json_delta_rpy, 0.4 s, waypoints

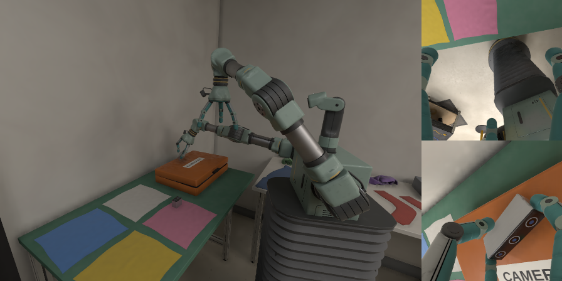R 770 -446 161, 55 9 -83, -82 -12 -55, 72, tips 0 -4 144, 56 31 148, -56 30 149. L 453 0 465, 0 0 -100, 0 -100 0, 142, tips 0 82 147, 71 -41 147, -71 -41 147. Base. Camera 366 775 622, 14 -95 -28, -99 -16 4

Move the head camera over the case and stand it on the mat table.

{"right": {"position": {"x": -107.8, "y": 90.6, "z": 3.0}, "rotation": {"roll": -4.8, "pitch": 22.0, "yaw": 14.4}, "grip": 0.40, "thumb": {"thumb_x": 0.0, "thumb_y": -0.1, "thumb_z": 0.0}, "index": {"index_x": -7.3, "index_y": -2.7, "index_z": 0.7}, "middle": {"middle_x": 7.3, "middle_y": -2.3, "middle_z": 0.6}}, "left": {"position": {"x": -0.2, "y": -0.4, "z": 0.0}}}
